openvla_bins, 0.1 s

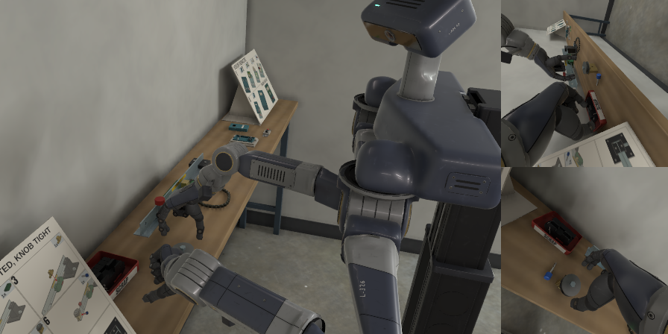R -166 158 1068, -4 90 44, -98 -13 17, 71, tips 15 4 125, 24 90 125, 7 90 125, -10 40 66, -21 39 60. L -192 241 873, -72 53 45, -22 44 -87, 20, tips 15 -22 124, 15 -71 125, 6 -43 74, -10 -40 66, -21 -39 60. Base. Camera 721, 5 -90 -44

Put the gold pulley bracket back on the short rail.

128 132 130 128 130 129 189 128 128 128 128 128 128 128 128 128 128 128 128 128 128 128 128 128 128 128 128 128 53 128 128 128 128 128 128 128 128 128 128 128 128 128 128 128 128 128 128
